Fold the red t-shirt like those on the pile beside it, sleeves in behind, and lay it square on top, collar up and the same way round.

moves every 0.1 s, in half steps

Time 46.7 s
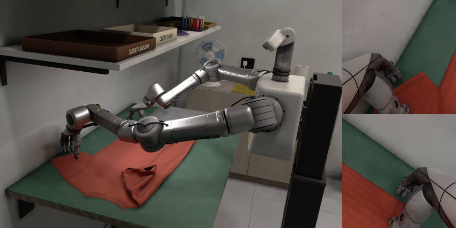C519 R459676682502600499407502536054t513516634i525586636m507586635r488586631e563594698 L398676588502600498561497421060t512487634i525411635m506411635r488411631e488621525

R503512500 L504510498
R503510500 L504510498
R501508498 L505508496
R501506498 L505506496
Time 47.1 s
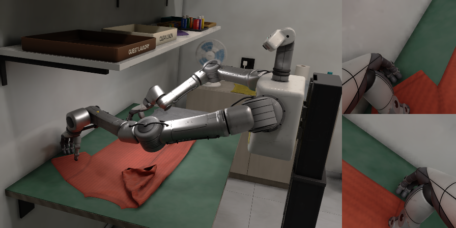C519 R459678682502600499407502536054t513515634i525585635m506585635r488586631e563595698 L398678588502600498561498421060t512487634i525411635m506411635r488411631e489622526

hold
R503508500t500501500
L504506498498500499500
Lm500500501
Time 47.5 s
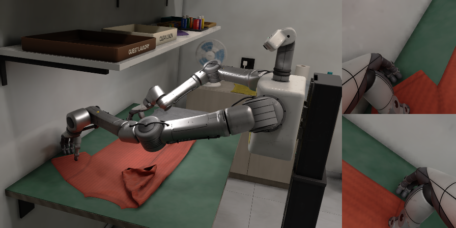C519 R459678682502600499407502536054t513516634i525585635m506585635r488586631e563595698 L398678588501600499561498421059t512487634i525411635m506411635r488411631e489621527

Ri501500500m500501500
Rt500502500i501499500m500499500r500499500 L505506496t500498500i500501501m500501501r501501500
Rt500503500i500499500r500496500 L506506495t500497499i500501500r501503500
R504506498t500508499i500496500m500498500r500494500 L508506493500500500500t501492499i500504500m500502500r500505500
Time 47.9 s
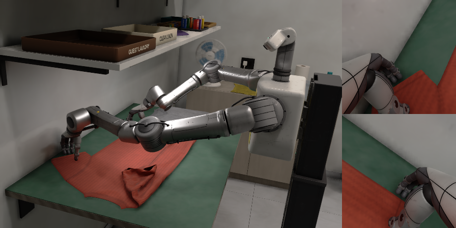C519 R459678682502600499407502536053t513516634i525585635m506585635r488584631e563595698 L398678588501600499561499421058t513485634i525412635m506411635r489413631e489622527

R505506496t501516497i499492499m500496499 L508506493t501484498i500509499m500505499
R507506498502500501500t502521496i499488498m500494499 L508506493t501479497i499512499m500508499r500504500
R507506498t502523495i499484498m500492499r500497500 L509506492t501477496i499515498m500510499r500503500
R507504498t501517496i500486498m500493499r500496500 L509504492500500500500t501483496i499516498m500508499r500505500
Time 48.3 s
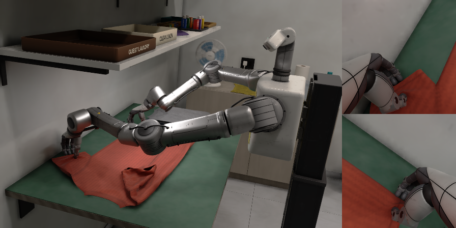C519 R460679682501600500407501536022t517537630i524574634m506578634r488579631e563596698 L399679588500600499561499421026t517463631i524422634m506420634r489418631e489623524

R505504496t499509498i500492499m500494499r500494500 L506504492t499496500i500510499m500505500r500507500
R505502496t498501501i500496500m500494500r500493500 L506502492t498504502m500504500r500508500
R507502498t498496503i500499501r500494500 L509502492t498507503i500501501m500502501r500507500
R507502498t498495503i500500501r500495500 Lt498506502m500502501r500505500
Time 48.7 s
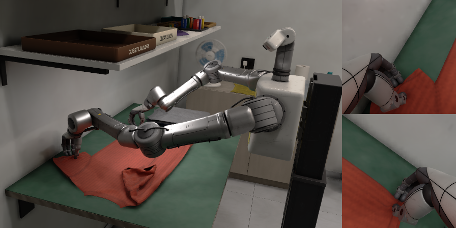C519 R460679681501600500407501536014t517540631i524570634m506572634r489571631e564596699 L399679587500600500561500421023t516464632i524425635m506424635r489427631e489625521

R507502498t498495502m500498501r500496500 L508504493r500503500
R507504498t498495501i500498500r500496500 L508504493i500503500m500502500r500503500
R507504498t498495501i500498500 L508504493t499501501i500504500m500502500
R508504496t499496501m500499500r500498500 L508504493t499500500i500505499
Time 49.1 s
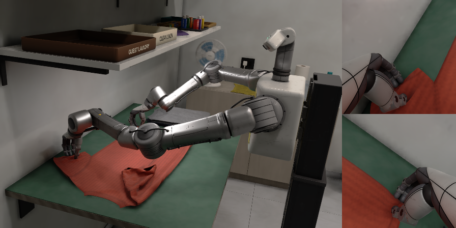C519 R461678681500600500407501536018t516537632i524571635m506571635r489567631e564596699 L400678586500600500561500421025t516466633i524424636m506426635r489430631e489625520

Rt499502500i500495499m500498500 L507506490t500493498i500509498m500503499r500501500
Rt500506499i500493499m500497500 Lt501488496i500512497m500505498r500501500
R508506496t501513496i499489497m500495498 L508504493t501481494i499514497m500507498
Rt501516495i499489497m500494498r500499500 L506502495t501482494i499512497m500506499r500501500
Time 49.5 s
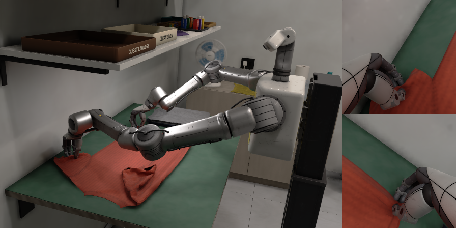C519 R461679681501600500407501536010t517541631i524565634m506568634r489566631e565596699 L400679585500600500561500421007t518456630i524435633m506431633r489431631e489626519

R505504496t501516494i499490497m500494498r500498500 L506500495t501484494i499510497m500506499r500502500
Rt500513495i499491498m500495499 L506500495t500486494i499511497m500506499r500504500
R505502496t501516493i499489496m500494498r500497500 L506500495t500486494m500506499r500504500
Rt501517492i499487495m500494498 L506502495t500485493i498513496r500504500
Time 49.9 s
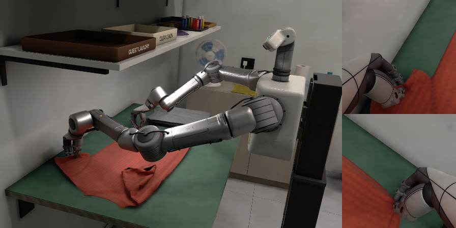C519 R462679681501600500407501536001t518547630i524563634m507564633r489564631e565596699 L401679585500600500561500421000t519452630i524435634m506436633r489435631e489627518

R505502496t501518492i499486495m499493498r500497500 L506502495t501484492i498514495m500506498r500503500
R506502495t501518492 L506502492t501483492i498515495r500503500
Rt501519491i498485495m499493498r500498500 L506502492t501483492i499516494m500506498
R507504498t501520491i497484494m500492497r500498500 L506502492t501482491
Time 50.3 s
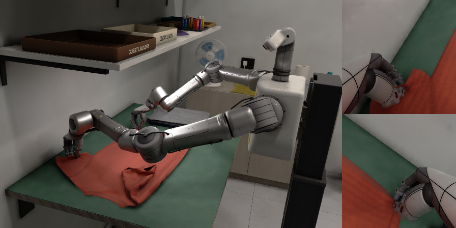C519 R462679681501600500407501536000t518547630i525563634m506563634r489561631e565596700 L401679584500600500561500421000t519451630i525436634m507437633r489439631e490627516

R507504498t501520491 L506502492t501481491i498517494m499506498r500501500
R507504498t502520491i497483494m500492497r500498500 Lt501481491r500501500
Rt502520490 L506502495t501481491m499507498
Rt502520490i498482493m500492497 Lt501481491i498517494r500502500
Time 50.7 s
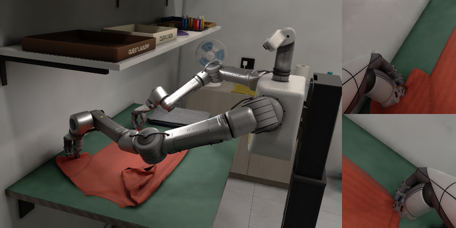C519 R463678680500600499407501536000t518548631i524564635m506562634r489559631e566596700 L402679583500600500561500421000t519451630i524436635m506438634r489440631e490628515

Rt502521490i498481493m500492497r500499500 Lt501481490i498518493
Rt502521490 L502504497t501480490m500507497
Rt502521490m499492497r500499500 Lt502480490i497518493r500501500
R506506499t502522489i498481492m499491496r500499500 L504504498t502480490
Rt502522489i498480492r500499500 Lt502480490
Rt502522489 Lt502479490m500507497
Rt502522489 Lt502479490
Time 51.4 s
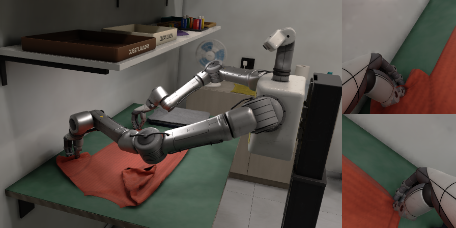C519 R463678680500600499407500536000t518548631i524564636m506561635r489557631e566596700 L402679583500600500561500421000t519451631i525437635m506439634r489442631e490628515

R506500499500500500500t502522489 L505490496500498500500t502479490
R507492498502498504500t502522489 L506472495502496501500t502479490i497519493r500501500
R510486497504498505500t502522489r500499500 L508460496504494505500t502479490m500508497
R510480497504500505500t502522489 L512454494504494505500t502479490
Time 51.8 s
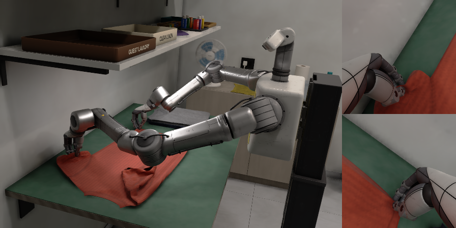C519 R463677680498600501407498536000t518548631i524563636m506561635r489557631e568596701 L402674583499600501563502422000t518452631i524437636m506439634r489442631e490628511

R508480496501500506500t502522489 L515456494504494505500t502478489r500501500
R508482496501500506500t502522489 L516458492505494504500t502477489i498520492m500508496r500501500e501496473
R510484497504500505500t502522489 L520460493505496504500t502477489
R511482496504500505500t502522489 L523460490504496505500t502477489
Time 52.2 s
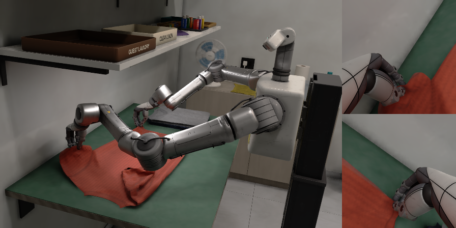C519 R465673680494600503407493536000t518548631i524563636m506561635r489556631e570595703 L406665582495600504566506425000t518451632i525437636m507439635r489443631e490628503

R511482496501500506500t502522489 L524462488505494504500t502477488m499509496r500501500
R512484494501500506500t502522489 L526462489505494504500t502477488
R514484495502500507500t502522489 L528466489503496502500t502477488
R515484494502500507500t502522489 L531466486502496504500t502477488
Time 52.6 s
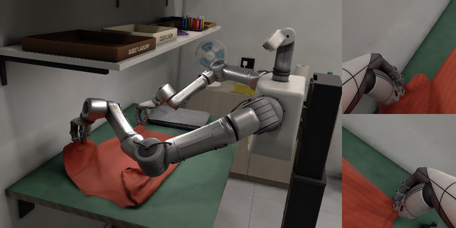C519 R467670679489599504407488536000t518548631i524563636m506561635r489556631e573595705 L411657580491599506569511428000t518451632i526437636m506440635r489444631e492630496

R515486494504500505500t502522489e509498504 L534468485504494505500t502477488
R516488495504500505500t502522489e509498504 L535472484505494504500t502477488
R518488493501500506500t502522489e511500506 L537472485505496504500t502477488
R518488493501500506500t502522489e511502506 L538474486505496504500t502477488
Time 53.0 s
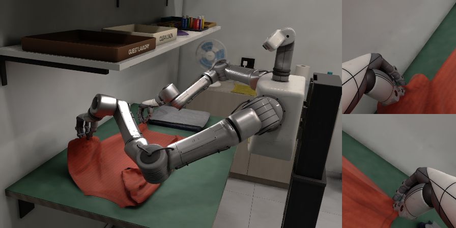C519 R470667678485599506408484535000t518548631i524563636m506561635r489556631e577594707 L418650577487599509571516432000t518451632i526437636m506440635r489444631e495632488

R518490493504500505500t502522489e509506504 L541478486502494504500t502477488
R518490493504500505500t502522489e509506504 L541480483502494504500t502477488
R519490492501500506500t502522489e509504504 L542480481505496504500t502477488
R519492492501500506500t502522489e509504504 L542484481505496504500t502477488
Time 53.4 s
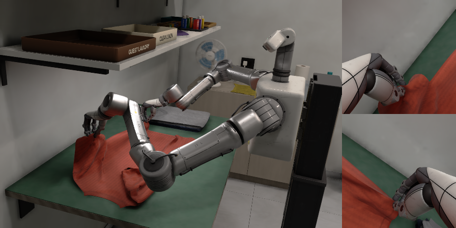C519 R473665676480598507409479535000t518548631i524563636m506561635r489556631e580595708 L427646573483598511573520435000t518451632i526437636m506440635r489444631e498635482

R520494493502500507500t502522489 L543488483503494502500t502477488
R520496493502500507500t502522489 L541492483503494502500t502477488
R514496495t502522489 L528492489t502477489
Rt502522489 L514498495t502477489
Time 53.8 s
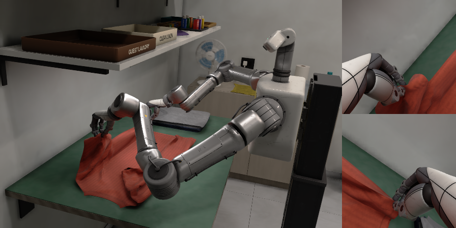C519 R477664675476597509410475535000t518548631i524563636m506561635r489556631e583596710 L434644570480597513575524439000t518451632i526437636m506440635r489444631e501638477

Rt502522489 L503498500500500500500t502477488
Rt502522489 L500500500t502477488i496520492r500501500
Rt502522489 Lt502476488
Rt502522489 Lt502476488
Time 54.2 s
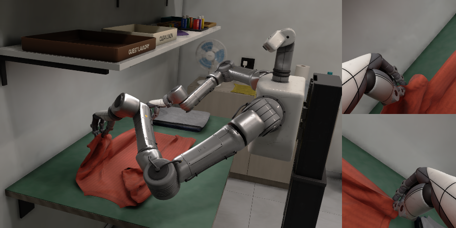C519 R477664675476597509410475535000t518548631i524563636m506561635r489556631e583596710 L434644570480597513575524439000t518451632i527438636m506439635r489445631e501638477

Rt502522489 Lt502476488
Rt502522489 L503496500t502476488m500510496
Rt502522489 Lt502476488
Rt502522489 L503498500t502476488
Rt502522489 Lt502475487i495520491
Rt502522489 Lt502475487r500501500
Rt502522489 Lt502475487
Rt502522489 Lt502475487
Rt502522489 Lt502475487
Rt502522489 Lt502475487
Rt502522489 Lt502475487
Rt502522489 Lt502475487
Rt502522489 Lt502475487
Rt502522489 Lt502475487
Rt502522489 Lt502475487
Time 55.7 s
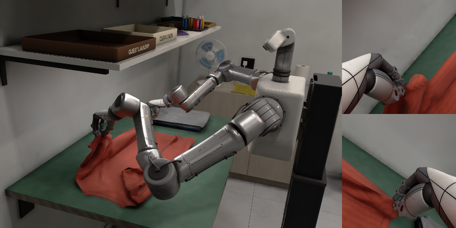C519 R477664675476597509410475535000t518548631i524563636m506561635r489556631e583596710 L435644570480597513575523438000t518451632i526438636m506440635r489446631e501638477

Rt502522489 Lt502475487e498492499
Rt502522489 Lt502475487e492468484
Rt502522489 Lt502475487e486442469
Rt502522489 Lt502475487e484430465
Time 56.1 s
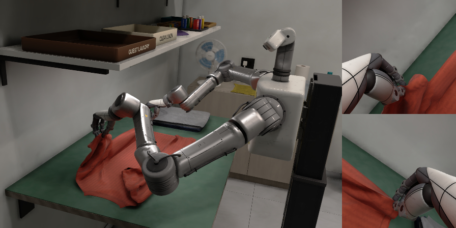C519 R477664675476597509410475535000t518548631i524563636m506561635r489556631e583596710 L435644570480597513575524438000t518451632i526438636m506440635r489446631e500631473

Rt502522489 Lt502475487e485426471
Rt502522489 Lt502475487e487428475
Rt502522489 Lt502475487e491450486
Rt502522489 Lt502475487
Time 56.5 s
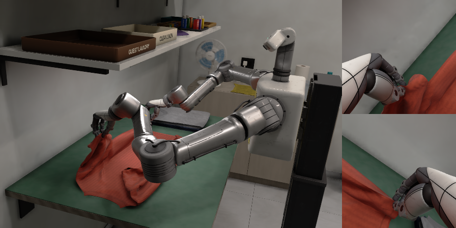C519 R477664675476597509410475535000t518548631i524563636m506561635r489556631e583596710 L435644570480597513575523438000t518451632i526438636m506440635r489446631e498617467

Rt502522489 Lt502475487
Rt502522489 Lt502475487
Rt502522489 Lt502475487
Rt502522489 Lt502475487
R507498498502500501500t502522489 L515496494500498503500t502475487
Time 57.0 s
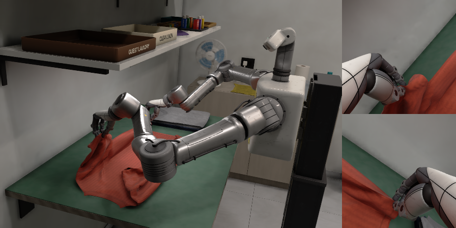C519 R477664675476597509410475535000t518548631i524563636m506561635r489556631e583596710 L435644570480597513575524439000t518451632i526438636m506440635r489446631e498616467

R515498494502500504500t502522489 L534496485502496504500t502475487
R519496492502500507500t502522489 L543498483504494505500t502475487
R522498491502500507500t502522489 L545500481504494505500t502475487
R520502493502500507500t502522489 L543504483505496504500t502475487
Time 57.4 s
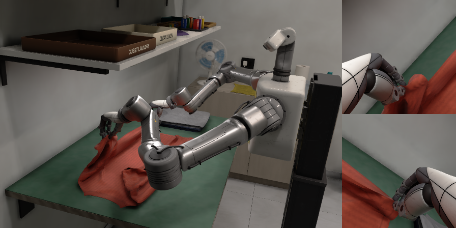C519 R480664674472595511411470534000t518548631i524563636m506561635r489556631e586597711 L444644566476596515577528442000t518451632i526438636m506440635r489446631e501619461

R518504493502500507500t502522489 L541508483505496504500t502475487
R518502493t502522489m500491496 L539512485502494504500t502475487
R519504492502500504500t502522489 L539512485502494504500t502475487
R518506493502500507500t502522490 L539514485505494504500t502475487
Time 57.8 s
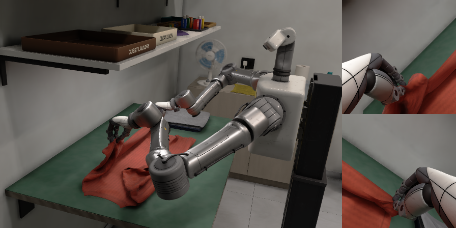C519 R484665672468594512412466534000t519549631i524562635m506560634r489556631e588600711 L452647563472595516578532447000t518451632i526438636m506440635r489446631e506624457

R516508495502500507500t502522489 L538518486505496504500t502475487e522520484
R516508495504500505500t502522489i498481492 L535522487504496505500t502475487
R515508494504500505500t502522489m500492496r500499500 L532524487502494504500t502475487
R515510494501500506500t502522489 L530526487502494504500t502475487
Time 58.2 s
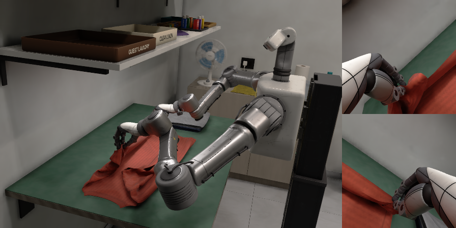C519 R487667671464592514414461533000t519549631i526560635m507560634r489556631e590604712 L459652560468593518579537451000t518451632i526438636m506440635r489446631e512629453

R512510494501500506500t502522489 L528528489504494505500t502475487
R511512496502500507500t502522489m499491497e501514498 L527530491504494505500t502475487
R511512496502500507500t502522489 L523532490505494504500t502475487
R511514496504500505500t502522489m499491496 L519534492505496504500t502475487
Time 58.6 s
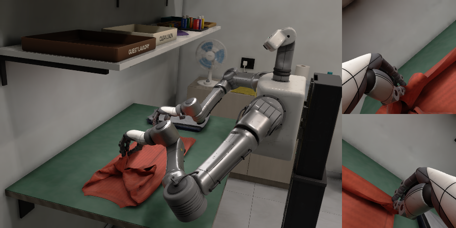C519 R489670670459590515416457532000t519549631i526560635m506559635r489555631e592607712 L464659558464591519580541455000t518451632i526438636m506440635r489446631e518637451

R510514497504500505500t502523489r500499500 L518534493504496505500t502475487
R507508498t502523489 L514524495502496504500t502475487
Rt502523489 Lt502475487
R501500498499500502500t502523489i496482493m500491496 Lt502475487
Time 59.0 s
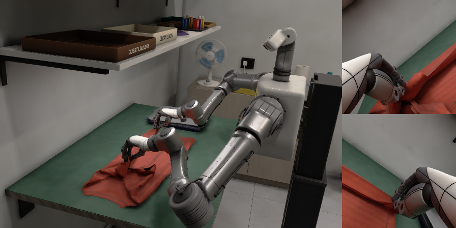C519 R489672670458589517417455532000t519550632i526560635m506560635r489555631e592609712 L466663558462590520580543458000t518451632i526438636m506440635r489446631e523643451

Rt502523488 Lt502475487
Rt502523488m500490495 Lt502475487
Rt502524488i495483492r500499500 Lt502475487
Rt502524488 Lt502475487
Rt502524488 Lt502475487
Rt502524488i495483492m499489495 Lt502475487
Rt502524488 Lt502475487
Rt502524487 Lt502475487
Rt502524487r500499500 Lt502475487
Rt502524488 Lt502475487
Rt502524488 Lt502475487
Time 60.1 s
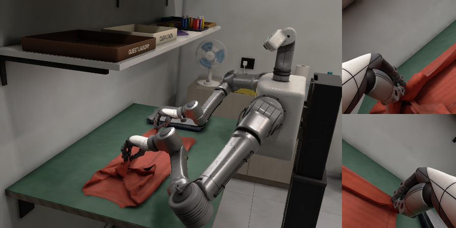C519 R489672670457589516417454532000t519550632i527558635m507560636r489553631e593610712 L466663558462590520580543457000t518451632i526438636m506440635r489446631e523643451

Rt502524488 Lt502475487
R503500500t502524488 L504502498t502475487
R506502499502500501500t502524487i494483492 L507508498502498501500t502475487
R507506498t502524487 L511516496t502475487e510512500
R508508496502500504500t502524487i496482492m499488495 L514520495500496503500t502475487e512514497
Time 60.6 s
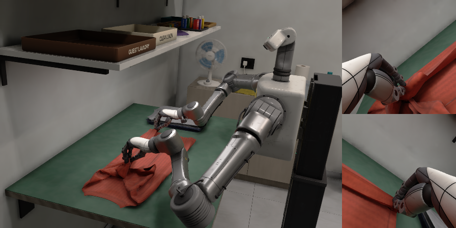C519 R490673670457589517417454532000t519550632i521559635m506560635r489553631e593611712 L467665557461590520580544458000t518451632i526438636m506440635r489446631e525644451

R508508496t502524487 L514522495502496504500t502475487e518520499
R508508499502500504500t502524488 L514522495503498502500t502475487
R508508499502500504500t502523488 L514520495503498502500t502475487
R507506498t502524487i493486493r500499500 L511516496t502475487
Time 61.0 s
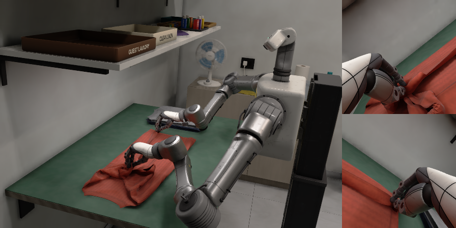C519 R491675669454587518419451531000t519551632i529555634m507560636r489553631e594613711 L469670556459589521580546461000t518451632i526438636m506440635r489446631e529649450

R504502498500500503500t502524487 L508510496502498501500t502475487
Rt502523488i492486494 Lt502475487
R503500500t502523487 Lt502475487
Rt502523488i494484493 Lt502475487
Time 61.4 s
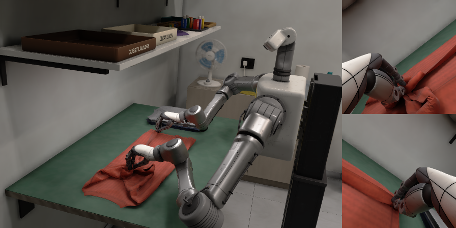C519 R492675669453586518419450531000t519551632i524559636m507560636r489552631e594614711 L470671556458588521580547462000t518451632i526438636m506440635r489446631e531650450

Rt502524487i497481491 Lt502475487
Rt502524487m499488494 Lt502475487
Rt502524487i493484492 Lt502475487
Rt502524487 Lt502475487
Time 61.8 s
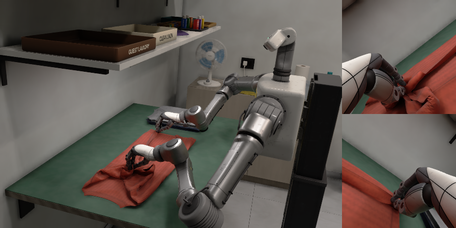C519 R492676669453587518419450531000t519551632i526557635m506559636r489552631e595614711 L470671556458588521580547462000t518451632i526438636m506440635r489446631e531650450

Rt502524488 Lt502475488
R504496498t502519490i501482492m500491495r500501500 L504498498t502480491i496518493m500508496r500499500
R507494498t500507497i503489496m501495498r500504500 L507498498t500492497i498511496m500505498r500496500
R507494498t498492502i504500499m501502499r500510500 L507496498t498508502i499501499m500498500r500492500
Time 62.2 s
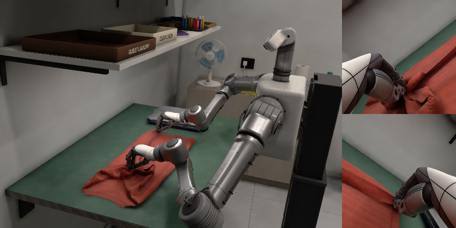C519 R492675669453587518419450531000t519551632i524559636m505559636r489553631e595614711 L471671556458588521580547462000t518451632i525437636m506440636r489445631e531650450

R507496498t498491503m501500500r500506500 L507496498i499503499m500501500r500495500
R508496496t498486503i500503500m501504500r500507500 L507496498t498511502i499499499m500497499r500494500
R508494496t499492502i500501501m501501500r500502500 L507496498i500499500m501500500r500499500
R508494496t499494500i500504500m500504499r500504500 L508494496t499506500i500496500m500496500r500496500
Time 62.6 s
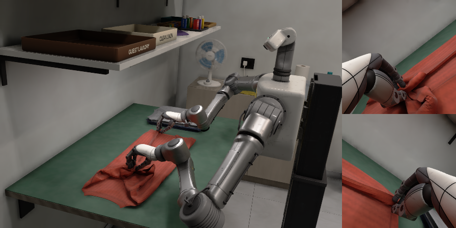C519 R494674668453587518419450531007t516539635i525561636m507562636r489561631e596614712 L472670556458588521580547462008t516462634i525438635m506438635r489438631e532650449

R508494496t500501500i500501500m500500499r500501500 L508494496t500501500i500499500m500499500r500499500
R508494496t500499499i500503499m500503500r500503500 L507496498t500502500i500496500m500496500r500495500
R507494498t500501500i500501500m500501501r500501500 L507496498t500499500i500499500m500499500r500498500
R507496498t499496500i500504500m500504501r500504500 L507496498t500503500i500496500m500495500r500495500
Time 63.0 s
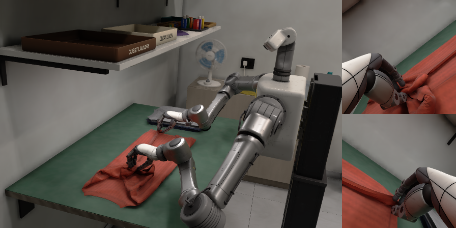C519 R495674668453587518419450531009t516538634i525563635m507563635r489564631e596613712 L473670555458588521580547462013t516464634i525435635m506435635r489435631e532650449

R508496496t500499500i500501500m500501500r500501500e499494502 L507496498t500501500i500499500m500499500r500499500
R510488497t499496500i500504500m500504500r500504500e497490500 L508488496t499504500i500496500m500496500r500497500
R510478497t500500499i500500501m500500499r500500501e504484505 L511480496t500501500i500499500m500499500r499500500
R511474496t500497500i500503500m500503500r500503500 L511474496t499504500i500496500m500496500r500496500
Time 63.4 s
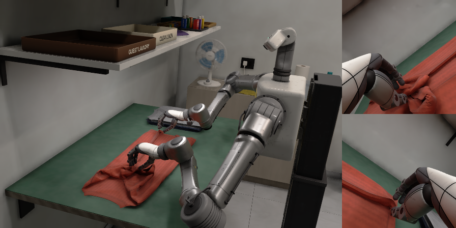C519 R497671667453586518419450531016t516535634i525567635m507567635r489567631e597611713 L475667554458588521580547462019t516467634i525432635m506432635r489431631e532649448

R511474496t500499500i501500500m499500500r500501500 L508474496t500501500i500499500m500499500r500499500
R509474494498498496500t499496500i500504499m500504500r500504500 L505474496497502498500t499504500i500497500m500497500r500496500
R510474493497494490500t500499500i500501500m500501500r500501500 L501478496495506494500t500501500i500499500m500499500r500499500
R512472491497490488500t499497500i500504500m500504500r500503500 L498476493493508490500t499504500i500496500m500496500r500496500
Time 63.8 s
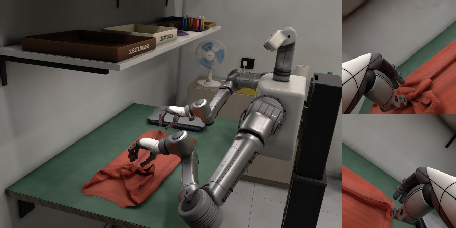C519 R499666666456588516417453530021t516532634i525569635m506569635r489570632e598607714 L476662554460590520580544460025t515470634i525429635m506429635r488428631e529645447

R513468490497486485500t500499500i500501500m500501500r500501500 L494472491492510487500t500500499i500499500m500499500r501500500
R514464488496486482500t499496500i500504500m500504500r500504500 L494470491491512486500t499503500i500497500m500497500r500497500e466428479
R515462487495484481500t500499500i500501500m500501500r500501500 L494468491491514486500t500501500i500499500m500499500r500499500
R517464488495484481500t499496500i500503500m500503500r500504500 L494468491491514486500t499504500i500496500m500496500r500496500
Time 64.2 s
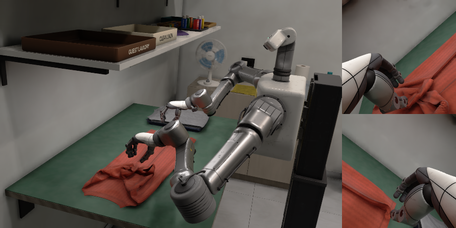C519 R502659663467594509409465522026t515530634i525572635m506572635r489572632e601596715 L474657552472594517580533450030t515472634i525426635m507426635r489426631e522630443

R517464488495486481500t500499500i500501500m500501500r500501500 L496470492491512486500t500501500i500499500m500499500r500499500
R513468490495488484500t499496500i500504500m500504500r500504500e504444501 L496474495492510487500t499504500i500497500m500497500r500496500
R510472490497490488500t499494500i500506500m500506500r500506500 L496478495494510491500t499506500i500494500m500494500r500494500
R508482493499494492500t499491500i500509500m500509500r500509500 L496484495496506495500t499509500i500491500m500491500r500491500
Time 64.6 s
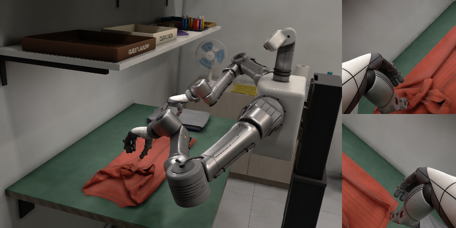C519 R505653661477597504404476514031t515527634i525574635m506575635r489575632e603585716 L474652550481597514578523442035t514475634i525424635m507424635r489423631e518617441

R504492498t498489500i500511500m500511500r500510500 Lt498510500i500490500m500490500r500490500
Rt499491500i500509500m500509500r500509500 Li500493500
L503498500500500500500
L503498500
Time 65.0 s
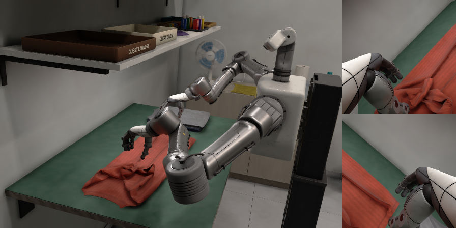C519 R505652661479598503403479513055t513516634i525586635m507587635r489587632e603583716 L473651550483598513578521441056t513485634i525413635m507413635r489412632e518615441

hold
R508502486498496499500 L498500499500502500500
R516508469500492497500r500499500 L494502495500506500500
R520514457501490498500 L490502493498510499500
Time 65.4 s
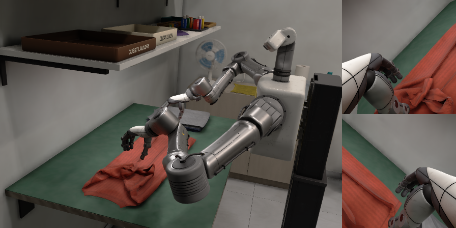C519 R506653659480598502403480511057t513514634i525587635m507588635r488588632e602584715 L473651550484598513577521440057t513486634i525413635m507413635r489412631e518615440

R522516451501488498500 L490504493498510499500i500501500r500501500
R523516450500488497500 L488504493498510499500i500501500r500501500
R523514447500486497500m500499500 L486504492497512500500i500500501r500500499
R522516441501486496500 L486504492497512500500i500499500r500499500
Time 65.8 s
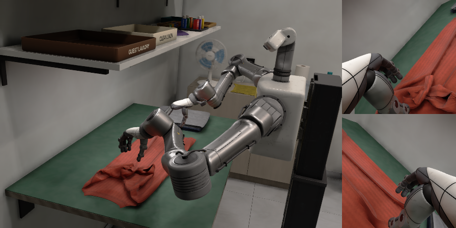C519 R512657647482598501402482501057t513514634i525587635m507588635r489588632e598588715 L470652548486598512571519432057t513486634i525413636m507413635r489413631e519611438

R522516439501486496500 L486504492500512500500t500499500i500500499r500499500
R520516437498484496500e462516491 L484504491500514500500i500500499
R520516437498484496500t500501500i500499500e454504485 L483506489497514500500r500501500e500488497
R517516435501484496500e435482476 L483506489497514500500e496476499
